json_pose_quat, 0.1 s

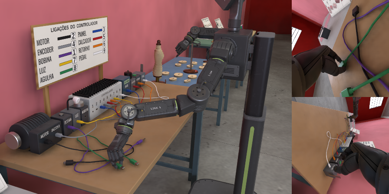R 450 -368 224, 58 5 -81, -9 100 0, 14, tips 12 21 104, 13 58 105, 6 36 62, -8 34 55, -18 33 50. L 337 757 13, -28 12 -95, -31 -95 -3, 3, tips 12 -28 104, 13 -52 105, 5 -37 55, -8 -34 50, -18 -33 45. Base. Camera -143 1684 652, 35 -88 -33, -92 -38 2
{"right": {"position": [0.450, -0.368, 0.224], "rotation": [0.304, -0.044, 0.952, 0.012], "gripper": 0.014, "thumb": [0.012, 0.021, 0.104], "index": [0.013, 0.058, 0.105], "middle": [0.006, 0.036, 0.062], "ring": [-0.008, 0.034, 0.055], "little": [-0.018, 0.033, 0.050]}, "left": {"position": [0.337, 0.757, 0.013], "rotation": [0.038, -0.976, 0.153, 0.151], "gripper": 0.003, "thumb": [0.012, -0.028, 0.104], "index": [0.013, -0.052, 0.105], "middle": [0.005, -0.037, 0.055], "ring": [-0.008, -0.034, 0.050], "little": [-0.018, -0.033, 0.045]}, "base": [0.000, 0.000, 0.000]}

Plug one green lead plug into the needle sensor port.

{"right": {"position": [0.450, -0.367, 0.224], "thumb": [0.013, 0.021, 0.104], "index": [0.012, 0.057, 0.105], "ring": [-0.008, 0.033, 0.055], "little": [-0.018, 0.033, 0.049]}, "left": {"position": [0.337, 0.756, 0.020], "rotation": [0.038, -0.975, 0.158, 0.151], "gripper": 0.000, "thumb": [0.013, -0.038, 0.101], "index": [0.015, -0.041, 0.101], "middle": [0.005, -0.038, 0.053], "ring": [-0.008, -0.035, 0.048], "little": [-0.018, -0.034, 0.044]}}
